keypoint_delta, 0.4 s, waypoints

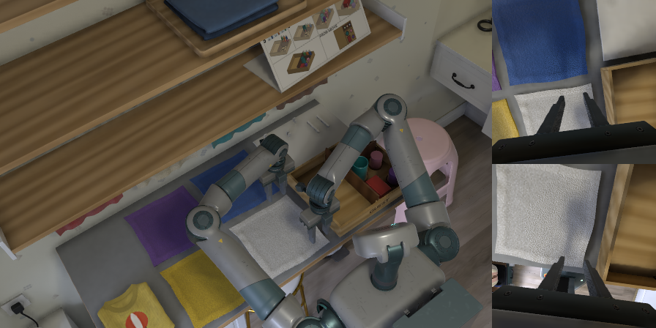R 117 1541 922, 0 100 0, 82 0 57, 48. L -21 1511 1077, -2 100 2, 84 0 54, 46. Base. Camera 1588, -7 78 63, 100 8 0

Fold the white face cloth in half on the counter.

R499522497 L522553516503500496506501492 B500500500
